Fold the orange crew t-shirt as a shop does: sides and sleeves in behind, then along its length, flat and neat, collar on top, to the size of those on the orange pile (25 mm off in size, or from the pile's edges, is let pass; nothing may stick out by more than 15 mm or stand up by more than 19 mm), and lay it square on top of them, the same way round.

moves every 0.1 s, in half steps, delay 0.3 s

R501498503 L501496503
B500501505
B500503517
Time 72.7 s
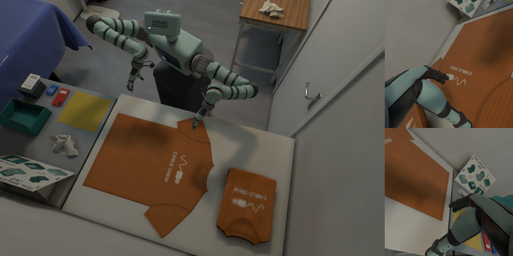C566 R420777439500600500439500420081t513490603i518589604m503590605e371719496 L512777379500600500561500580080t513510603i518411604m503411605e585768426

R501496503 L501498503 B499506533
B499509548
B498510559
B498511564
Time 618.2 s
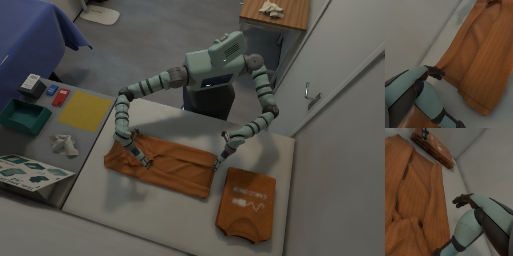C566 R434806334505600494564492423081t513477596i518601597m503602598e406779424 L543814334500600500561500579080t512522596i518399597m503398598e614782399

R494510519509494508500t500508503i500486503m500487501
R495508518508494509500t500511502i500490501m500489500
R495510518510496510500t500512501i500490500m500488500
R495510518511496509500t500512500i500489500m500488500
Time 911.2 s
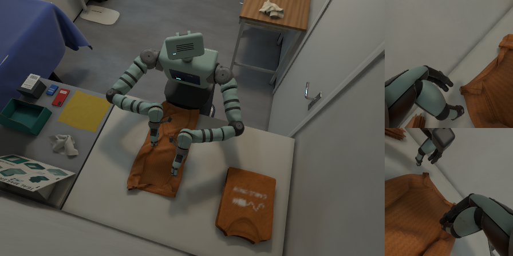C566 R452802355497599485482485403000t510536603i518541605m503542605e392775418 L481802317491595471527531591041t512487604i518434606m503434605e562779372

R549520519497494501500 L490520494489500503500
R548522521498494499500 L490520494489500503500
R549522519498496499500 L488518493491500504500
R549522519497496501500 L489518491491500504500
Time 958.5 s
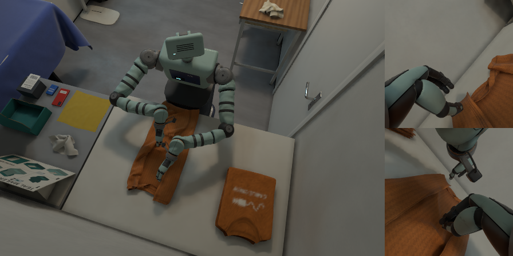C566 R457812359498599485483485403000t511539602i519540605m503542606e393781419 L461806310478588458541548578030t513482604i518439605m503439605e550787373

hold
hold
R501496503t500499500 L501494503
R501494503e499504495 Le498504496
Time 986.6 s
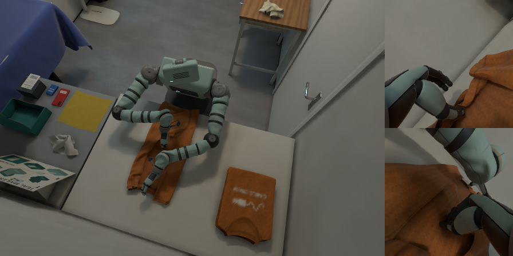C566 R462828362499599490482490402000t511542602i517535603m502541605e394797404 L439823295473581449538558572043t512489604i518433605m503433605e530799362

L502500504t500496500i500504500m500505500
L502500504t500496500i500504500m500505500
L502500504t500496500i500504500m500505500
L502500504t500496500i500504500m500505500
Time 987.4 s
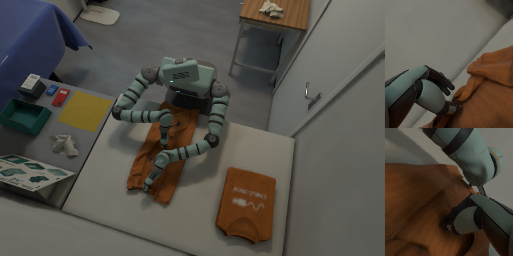C566 R462828362499599490482490402000t511542602i517535603m502541605e394797404 L439825296473581448538558572022t512479604i518444605m503445605e531800362

L501500505t500495500i500504500m500505500
L502500504t500495500i500504500m500505500
L502500504t500495500i500504500m500505500
L501500505t500495500i500504500m500505500
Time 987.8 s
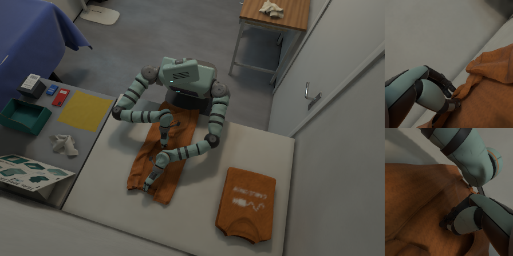C566 R462828362499599490482490402000t511542602i517535603m502541605e394797404 L440825297473581448538558572012t513475605i518448605m503451605e531801362

L501500505t500495500i500505500m500505500
Lt500495500i500505500m500506500
L501500503t500493500i500505500
Lt500492499i500506499
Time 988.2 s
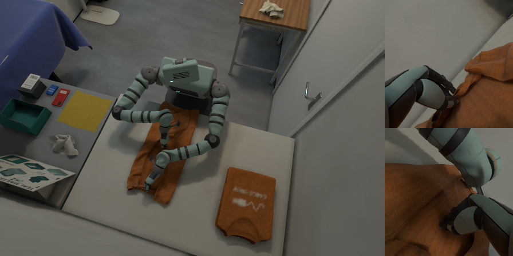C566 R462828362499599490482490402000t511542602i517535603m502541605e394797404 L440826297473581448538558572003t513470605i518452605m503456606e531801362

L502498501t500496499i500507498
Lt500489497i499507498m501506497
Lt501479492i498512495m501509495
Lt503471487i497516492m502511493
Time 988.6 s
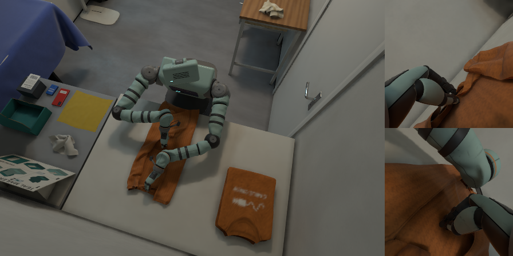C566 R462828362499599490482490402000t511542602i517535603m502541605e394797404 L440827297473581448538558572000t513469606i518455606m503458607e532802362

Lt503469486i497517492m502511493
Lm503510494
hold
hold
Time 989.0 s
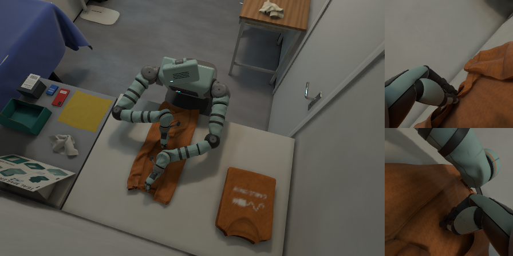C566 R462828362499599490482490402000t511542602i517535603m502541605e394797404 L440827297473581448538558572000t513467606i519458606m502461606e532802362

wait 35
L500496500
L499490495
L498486487
L497486482503500499500
L495488481504500498500
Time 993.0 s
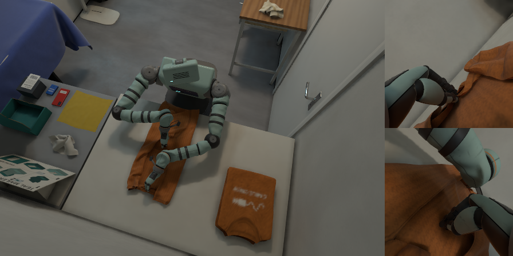C566 R462828362499599490482490402000t511542602i517535603m502541605e394797404 L440826297473581448538558572000t513466606i519458606m502460606e531801362

L495490481504500498500
L495494481504500498500
L495500481504500498500
L495502481504500498500
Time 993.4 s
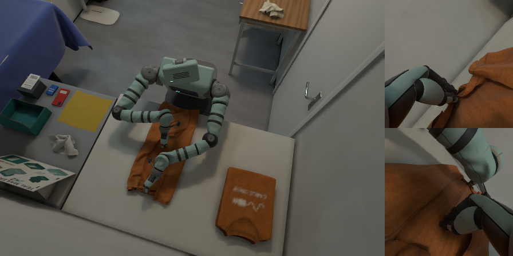C566 R462828362499599490482490402000t511542602i517535603m502541605e394797404 L439824293474582450539557573000t513466606i519458606m502460606e528799362

L497502482504500498500
L496502484
L496502486
L499502490
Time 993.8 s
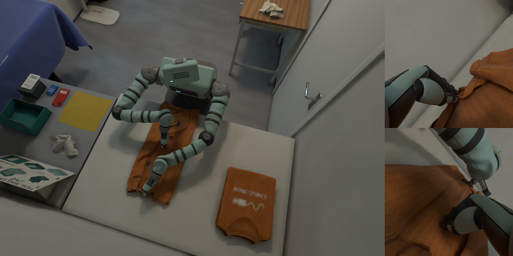C566 R462828362499599490482490402000t511542602i517535603m502541605e394797404 L437825288475585453540553575000t513466605i519458606m502460606e523797363

hold
L502498501
hold
hold
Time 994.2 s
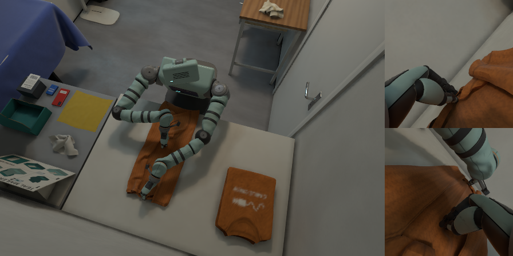C566 R462828362499599490482490402000t511542601i517535603m502542605e394797404 L436826285476585454540552575000t512466605i519459605m502460606e518796365

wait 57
L502498497499502502500t503473488i497514493m502509494
L502498492496504502500t502485494i498505497m501501497
L501498494494504503500t501503498i500489501m500489499
L501498494493504505500t501512499i500483501m500487499
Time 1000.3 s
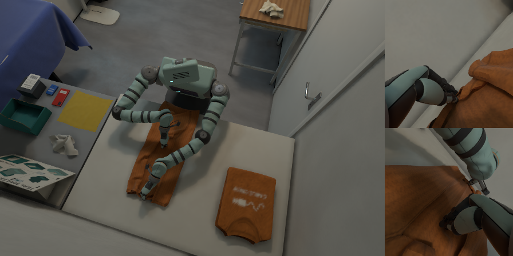C566 R462828362499599490482490402000t511542601i517535603m502542605e394797404 L436826285476585454540552575000t512466605i519459605m502460606e518796365

L501496494494506503500t501514499i499485500m501485499
R502502504 L500496496494506503500i499491499
L502496497495506504500t500504500i499498499m500496500
L500498496495506504500
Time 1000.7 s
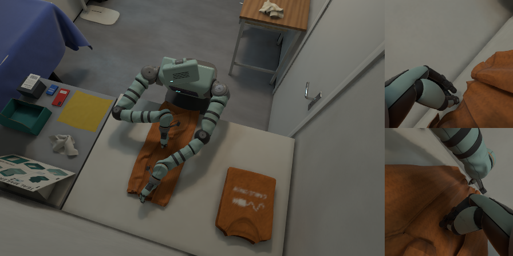C566 R462828362499599490482490402000t511542601i517535603m502542605e394797404 L436825282472583452541556572005t513469604i518451606m503451605e517797365

L501496494493504505500m500501500
L501496494493504505500
L501498494494506503500
L500496496494504503500
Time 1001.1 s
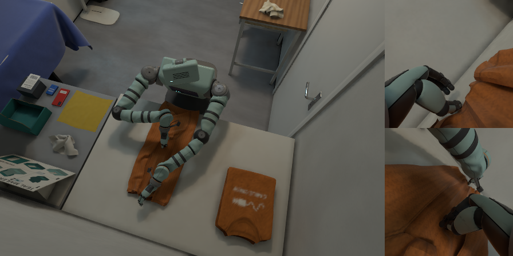C566 R462828362499599490482490402000t511542601i517535603m502542605e394797404 L435825280467580449543560567023t513478604i517443605m503443605e516797366

L503488499495502504500
L503478502
L506468506497500501500
L510458515500500500500
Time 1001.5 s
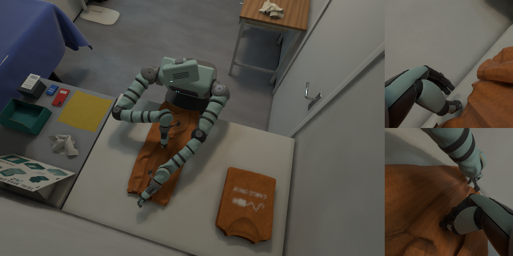C566 R462828362499599490482490402000t511542601i517535603m502542605e394797404 L434825278464577447543564563022t513478604i517443605m504443605e512798368

L520446530506498497500e560468472
L530438545514496492500
L533450551516494488500
L531462550515494490500
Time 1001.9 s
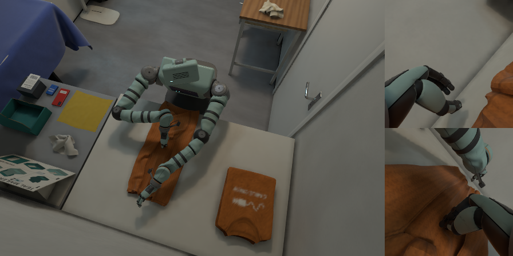C566 R462828362499599490482490402000t511542601i517535603m502542605e394797404 L435819278463576446543565562022t513478604i517443605m504443605e516796366

L530470547515494490500
L529472542514494492500
L519480527510498494500
hold
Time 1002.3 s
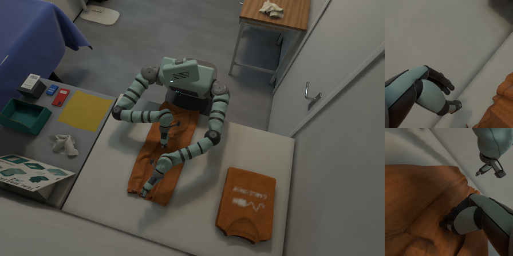C566 R462828362499599490482490402000t511542601i517535603m502542605e394797404 L442808289471583453544555571022t513478604i517443605m504443605e531787361

hold
hold
L501498503
hold
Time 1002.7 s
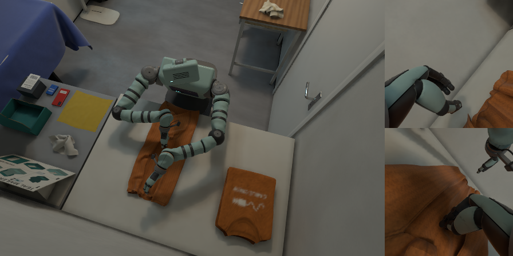C566 R462828362499599490482490402000t511542601i517535603m502542605e394797404 L446805293474587457545550574022t513478604i517443605m504443605e535783360

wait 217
R501494503 L522498531504498498500t500496500i500504500m500505500
R501484503502502501500 L542498556510496494500e549488496
R502476504 L550498566513494494500t500496500e552482498
R501474505 L552500567514494492500t500496500i500504500m500505500e546482501
R498474503 L550500566514496492500t500496500m500505500
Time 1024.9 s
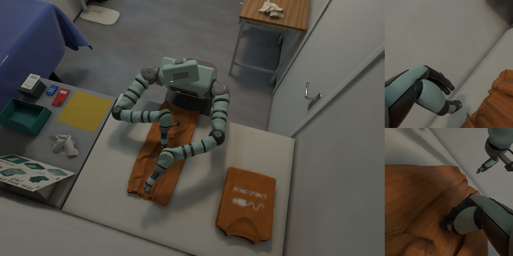C566 R462828362499599490482490402000t511542601i517535603m502541605e394797404 L446805294475587458545549575022t513478604i517443605m504443605e538783360

R496474502 L549500567514496492500t500496500i501504500m500505500
R486480508t503505498i499499499m502496497 L549508572517496491500t500496500i501504500m500505500
R471484514502498501500t502500500i501502501m501497498 L551512576519496490500t499496500i500504500m500505500
R466486515t501496501i502504502m501499499 L554514579519496490500t499496500i500504500m500505500
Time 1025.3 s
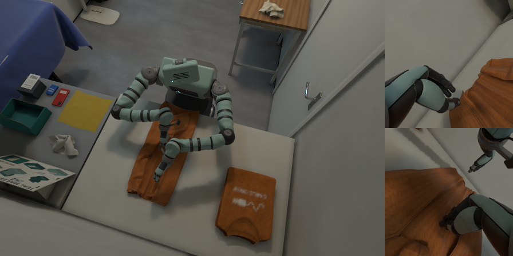C566 R462823363498600490481490402000t511542601i517535603m502542606e394792403 L458806310481592465544539581010t513472604i517449605m504450605e550779360

R466486515503498499500 L554514579517494491500t500496500i500504500
R466488515t500497501 L554516579517494491500t500495500i500505500
R465488517502498501500 L551516580518496492500t500498499i500501499e536478514
R464494519502498501500t499497500 L543520578517498491500t501490496i499506497m500504498
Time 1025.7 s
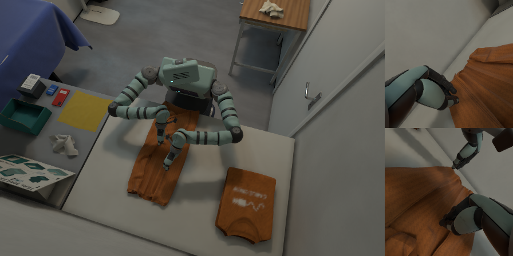C566 R457820365498600491482491402000t511541602i518538604m503543606e390790407 L470809326488596476543527586001t513468604i518453605m504456605e561776361

R462502522503496499500i501502500e467522534 L535524575515500490500t502482492i499512495m500507497
R459506523504496500500e465524537 L531526575514500492500t502481492i499512495m500507497
R462510522504496500500i502503501 L528528572513498494500t501490497i499507498m500503499
R477528517503498499500t498497501m500499500 L520542553509500496500t501500500i498501500m501499500
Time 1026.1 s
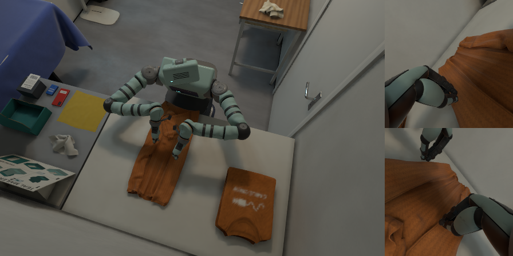C566 R449818368499600493483492402000t511541602i519538604m503543606e382789413 L481813343493599486542515590000t513465604i518456605m504458605e569772364

R492546509t498497500 L512556532
R498534503 L504538514503500499500t500500499i499502499
R502510501 L501510505t500498499
Rt500506498i500495498m500495498 Lt501490496i499508497m500505499
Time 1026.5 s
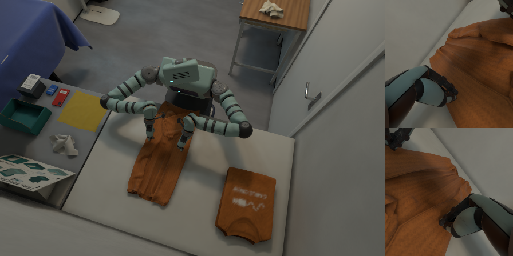C566 R441822373499600495486495401000t511540601i520537604m503542605e375794421 L487821357497600494542506591000t512462603i519456605m503460605e571772365

Rt501514494i499490495m501492496 Lt503481492i498514494m500507497
Rt502517492i497489494m501491495 Lt503478490i498516493m500508496
Ri498489494 L499498502
Rt504516492i501488493 L499500502i496510494
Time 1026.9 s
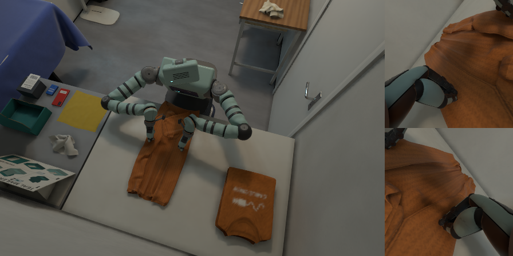C566 R441827373499600495486495401000t511539601i520537604m503542605e375798422 L488826359498600495542505591000t513463603i518456605m504459605e571774365

R499498502t505515493i500489494 L501502503i497511494m502505497
R501500503 L501504503
L501502503m501506497
Rt505514493 L501502503
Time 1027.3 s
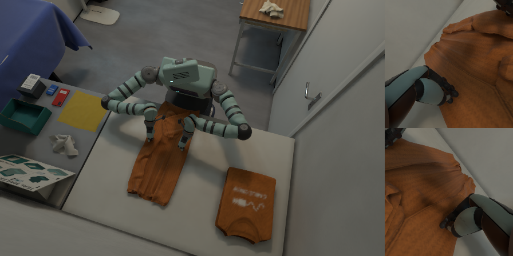C566 R441827373499600495486495401000t510542600i516533602m501542605e375798422 L487827359498600495542505591000t511455601i518461604m503463604e571775365

Rt505514494i498490494
R499498502 L499500502
R499500502 L499502502
R501500503t505514493i498490494 L501502503
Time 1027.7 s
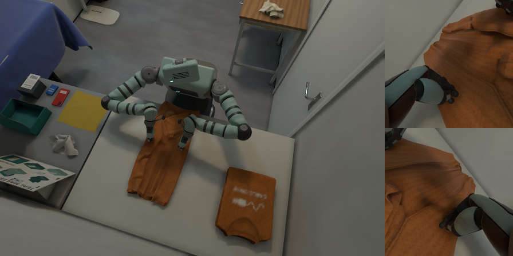C566 R441827373499600495486495401000t510543600i517533602m501542605e375798422 L488828359498600495542505591000t513455601i519461604m505466602e571775364

R503498506 L503502506
R503498511 L503502511
R504500514 L504500514
R505500515 L504500516
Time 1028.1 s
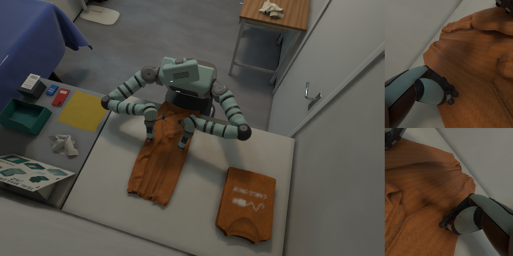C566 R441828373499600495486495401000t510543601i517533602m501542605e375798422 L487828359498600495542505591000t513455601i519461604m504467601e571776364

R507498516 L504502516
R506498517 L504502516501500498500
R503500518 L505500519
R504500516 L505502519
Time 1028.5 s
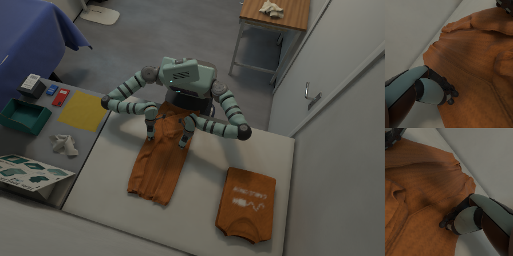C566 R442828375499600495486495401000t510544601i517534602m501542605e375798422 L488828361497600495542506591000t513455601i519461604m504467601e571775364

R506498517 L505502519
R506498517 L505502519
R504500516 L506502517
R504500514 L505502515
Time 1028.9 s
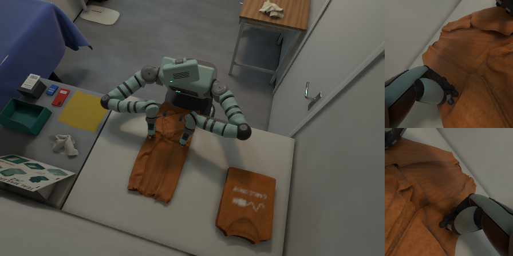C566 R442828378499600495486495401000t510544601i517534602m501542605e374797422 L489828364498600495542505591000t513455601i519461604m504467601e570775364

R505498512 L504502514
R504498509
L501500505
hold
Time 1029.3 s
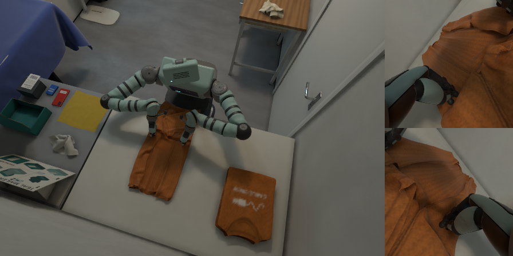C566 R443828381499600495486495401000t510544601i517534602m501542605e375795422 L490828367498600495542505591000t513455601i519461604m504467601e570774364

hold
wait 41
L500474500497502501500
L497448494496502502500t502495497i498505497m499495502
L487452486493508505500t500513502i499491501m500484504
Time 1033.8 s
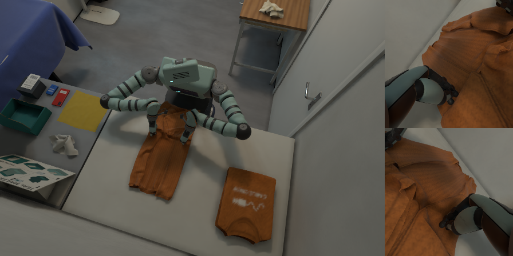C566 R444828382499600495486495401000t510544601i517534602m501542605e375795422 L490828368498600495542505591000t513455601i519461604m504467601e570774364

L477470480487514506500t500525503i500480502m500477505
L474478478486516508500t501527504m499474506
L472480477486518508500t500527505i502482503
L472480477486518508500i500492501m499485503
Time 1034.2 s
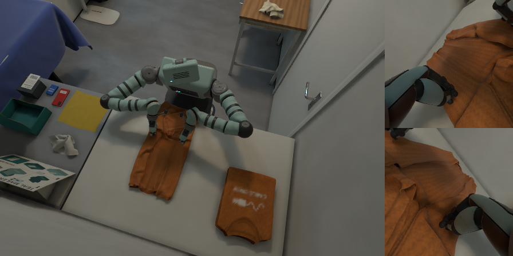C566 R444828382499600495486495401000t510544601i517534602m501542605e375795422 L488820366495599491546510588000t512455600i518459604m504466599e571770366

L471482479486518508500t500505500i499497499
L464488482486518513500i498499499m500498500
L455498486488520514500
L451502488488522514500
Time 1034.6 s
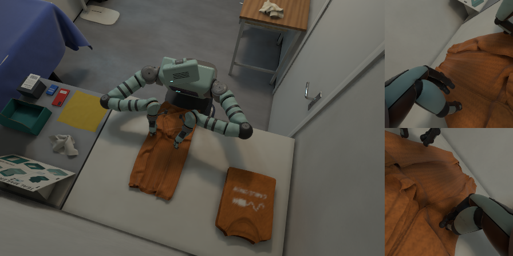C566 R444828382499600495486495401000t510544601i517534602m501542605e375795422 L481816360488598482556522580028t512481604i519440606m503440605e572773365

L451502488488522514500
L452502487488522514500
L452502487487522515500
L451502488487520515500
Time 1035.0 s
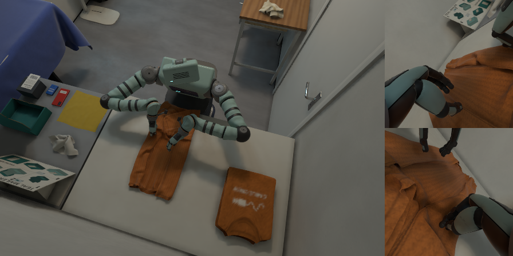C566 R444828382499600495486495401000t510544601i517534602m501542605e375795422 L471816356476594476565534568029t513482604i517439605m503439605e570780363

L451504488488520514500
L453512494490520513500
L456518500494518510500
L458522501494516510500e477532496
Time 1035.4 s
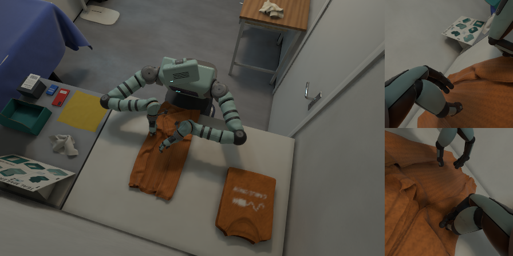C566 R444828382499600495486495401000t510544601i517534602m501542605e375795422 L461817353464589472570545555029t513482604i517439605m503439605e567787362

L460520502494514510500
L476512502
hold
hold
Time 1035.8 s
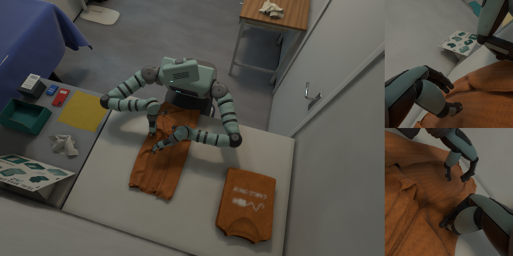C566 R444828382499600495486495401000t510544601i517534602m501542605e375795421 L449821352452584473573555540029t513482604i517439605m503439605e562795361

L502496504500502500500
L501498503
hold
hold
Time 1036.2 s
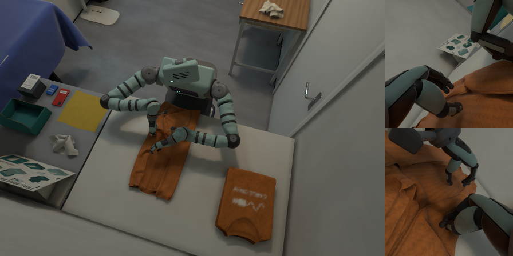C566 R444828382499600495486495401000t510544601i517534602m501541605e375795421 L447822352450583473573556538029t513482604i517439605m503439605e560797361

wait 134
L490498501498510508500
L478500501495520513500
L473500503495522513500
L470500504496520511500
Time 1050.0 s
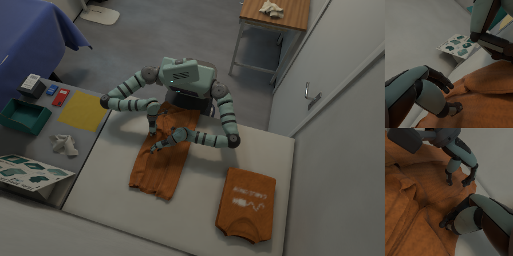C566 R444828382499600495486495401000t510544601i517534602m501541605e375795421 L447822352449582474573557537029t513482604i517439605m503439605e560797361

L469502505499514506500
L470500504499508502500
L473498503
L474498501
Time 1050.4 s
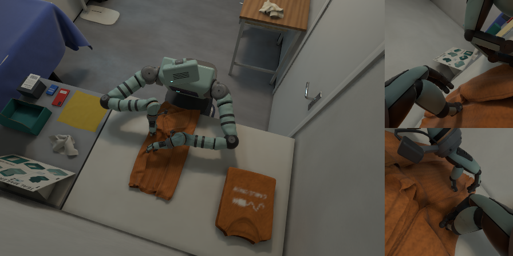C566 R444828382499600495486495401000t510544601i517534602m501541605e375795421 L441823352440577480573564525029t513482604i517439605m503439605e558801361

L479498497
L484496496
L492496498
hold
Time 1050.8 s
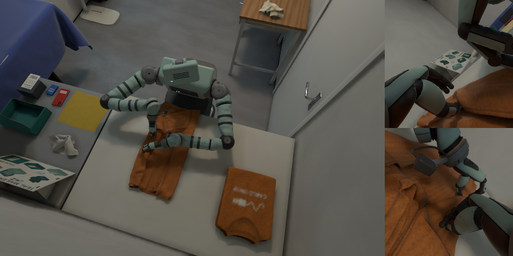C566 R444828382499600495486495401000t510544601i517534602m501541605e375795421 L434823353438577482573564522029t513482604i517439605m503439605e552802360

hold
L502498501
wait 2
L502498501
hold
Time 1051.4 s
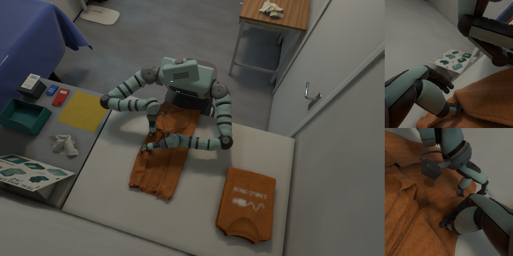C566 R444828382499600495486495401000t510544601i517534602m501541605e375795421 L432823352438576482573564522029t513482604i517439605m503439605e550802360

hold
L502496501
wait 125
L525496505500502500500
L550494510
L559492518502504501500
L557494528500506500500
L546500545500506500500e543498509
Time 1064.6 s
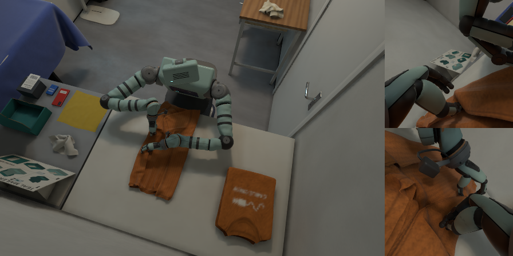C566 R444828382499600495486495401000t510544601i517534602m501541605e375795421 L435823352438577482573564522029t513482604i517439605m503439605e553802360

L531504555500508500500
L507506543
L490504526
L481502512
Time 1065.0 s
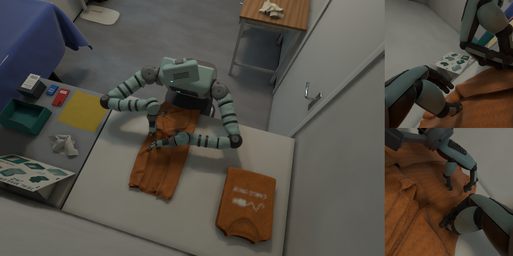C566 R444828382499600495486495401000t510544601i517534602m501541605e375795422 L446823358437576484574565519029t513482604i517439605m503439605e564801362

L479498504
L480496502
L478496501
L478496499
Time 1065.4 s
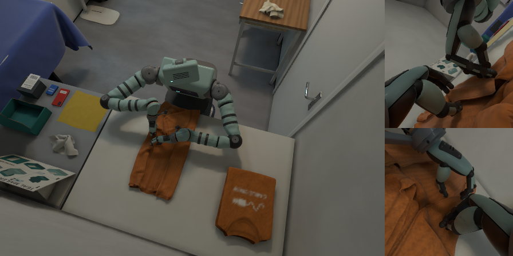C566 R444828382499600495486495401000t510544601i517534602m501541605e375795421 L446824364437576485574565517029t513482604i517439605m503439605e563803362

L478494499
L480494495
L484494496
L492494498
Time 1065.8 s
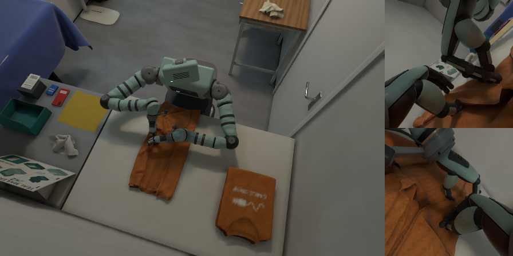C566 R444828382499600495486495401000t510544601i517534602m501541605e375795421 L441824364437576485574564517029t513482604i517439605m503439605e558804362

hold
hold
hold
hold
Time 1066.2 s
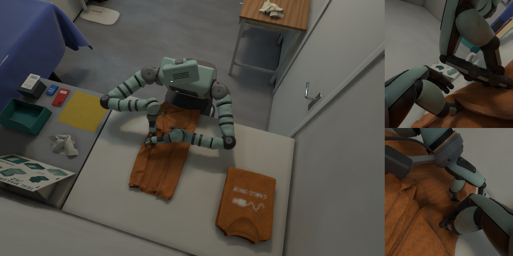C566 R444828382499600495486495401000t510544601i517534602m501541605e375795421 L437824363437576485574564517029t513482604i517439605m503439605e555803361

Lt500496501i500505500m500505500
L502498501500498500500
Lt500496500i500505500m500505500
L503500502t500495500i500505500m500505500
Lt500495500i500505500m500505500
L503498502i500505500m500505500
L503498502t500495500i500505500m500506500
